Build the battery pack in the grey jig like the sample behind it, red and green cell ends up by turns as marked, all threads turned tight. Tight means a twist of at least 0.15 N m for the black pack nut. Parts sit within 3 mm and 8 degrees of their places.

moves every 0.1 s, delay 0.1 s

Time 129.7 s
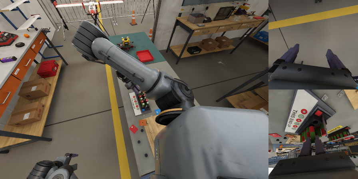C555 R513656350561571464550500586017e466541326 L409678232500600500492500400094e484641187 E415555

R500506500
R500509500
R500512500
R500514500
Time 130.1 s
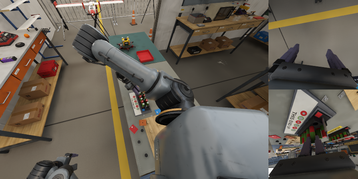C555 R512659350562570465550499586017e465544328 L409678232500600500492500400094e484641188 E415555

R500510500
R500503500
hold
hold
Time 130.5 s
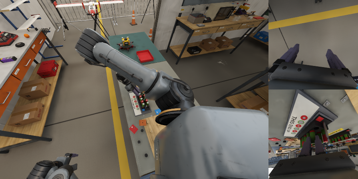C555 R513662350562570465550499586017e465546328 L409678232500600500492500400094e484641187 E415555

R500501500501500500510
R500501500501500500505
hold
hold
hold
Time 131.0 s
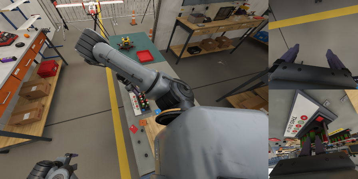C555 R513663350562570465550498586021e465546328 L409678232500600500492500400094e484641187 E415555

hold
R497494502
R491483506500500501500
R489474512499499505500
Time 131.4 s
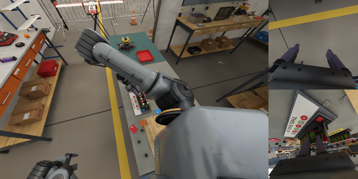C555 R512661350562570465550498586022e465543327 L409678231500600500492500400094e484641187 E415555

R494470517498497511500e514468500
R500471520498496515505
R505476519498496517500
R507482517498496517500
